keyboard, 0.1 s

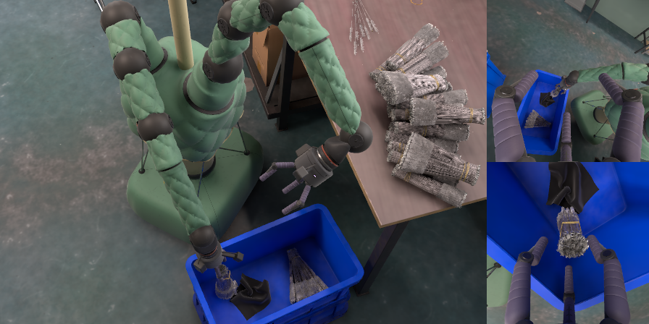R -98 1690 643, 13 99 -6, 39 -11 -91, 70. L 76 1157 634, -74 60 -29, -67 -62 41, 99. Camera 2050, 0 85 53, 100 0 0

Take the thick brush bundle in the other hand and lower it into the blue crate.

R> d1 r10
